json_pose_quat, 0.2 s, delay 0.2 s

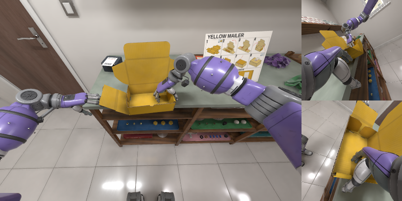R 523 -88 891, -5 -28 -96, 17 94 -28, 86, tips 15 -7 123, 21 93 126, 4 95 125, -12 92 122. L 453 277 897, 14 -46 -88, -28 83 -48, 78, tips 15 -1 125, 21 -93 126, 4 -96 126, -13 -93 122. Base. Head 0 50. Camera 159 0 1316, 64 0 -77, 0 -100 0
{"right": {"position": [0.523, -0.088, 0.891], "rotation": [0.012, -0.090, -0.986, 0.143], "gripper": 0.086, "thumb": [0.015, -0.007, 0.123], "index": [0.021, 0.093, 0.126], "middle": [0.004, 0.095, 0.125], "ring": [-0.012, 0.092, 0.122]}, "left": {"position": [0.453, 0.277, 0.897], "rotation": [0.035, -0.156, 0.957, -0.244], "gripper": 0.078, "thumb": [0.015, -0.001, 0.125], "index": [0.021, -0.093, 0.126], "middle": [0.004, -0.096, 0.126], "ring": [-0.013, -0.093, 0.122]}, "base": [0.000, 0.000, 0.000], "head": [0.000, 0.874]}

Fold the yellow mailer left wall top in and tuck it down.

{"right": {"position": [0.521, -0.089, 0.880], "rotation": [0.014, -0.089, -0.984, 0.156], "gripper": 0.085, "thumb": [0.016, -0.002, 0.124], "index": [0.021, 0.098, 0.125], "middle": [0.004, 0.096, 0.125]}, "left": {"position": [0.487, 0.265, 0.925], "rotation": [0.023, -0.088, 0.960, -0.265], "gripper": 0.068, "thumb": [0.015, -0.009, 0.125], "index": [0.021, -0.087, 0.126], "middle": [0.004, -0.090, 0.126], "ring": [-0.013, -0.090, 0.122]}}
